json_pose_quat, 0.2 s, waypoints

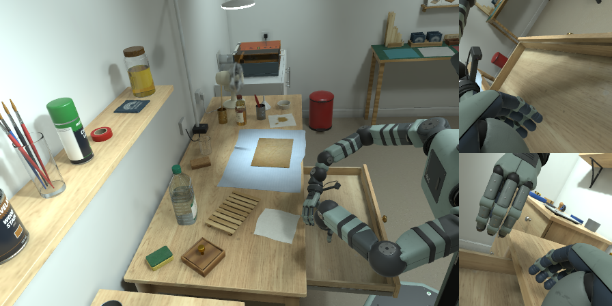R 497 -59 833, -19 48 -86, 56 77 30, 48, tips 12 9 104, 18 70 106, 4 70 105, -10 70 103. L 446 40 864, 0 0 -100, 20 98 0, 45, tips 13 -11 104, 18 -68 105, 4 -68 106, -10 -68 102. Base. Camera 554 978 1858, 21 -81 -54, -98 -19 -10
{"right": {"position": [0.497, -0.059, 0.833], "rotation": [0.163, -0.264, -0.927, -0.210], "gripper": 0.048, "thumb": [0.012, 0.009, 0.104], "index": [0.018, 0.070, 0.106], "middle": [0.004, 0.070, 0.105], "ring": [-0.010, 0.070, 0.103]}, "left": {"position": [0.446, 0.040, 0.864], "rotation": [0.002, -0.102, -0.995, 0.001], "gripper": 0.045, "thumb": [0.013, -0.011, 0.104], "index": [0.018, -0.068, 0.105], "middle": [0.004, -0.068, 0.106], "ring": [-0.010, -0.068, 0.102]}, "base": [0.000, 0.000, 0.000]}

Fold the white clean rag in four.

{"right": {"position": [0.527, -0.034, 0.843], "rotation": [0.089, -0.188, -0.971, -0.115], "gripper": 0.046, "thumb": [0.013, 0.011, 0.104], "middle": [0.004, 0.071, 0.105]}, "left": {"position": [0.447, 0.028, 0.858], "rotation": [0.001, -0.094, -0.996, 0.003], "gripper": 0.044, "thumb": [0.013, -0.010, 0.104], "middle": [0.004, -0.069, 0.106]}, "base": [0.000, 0.000, -0.001]}
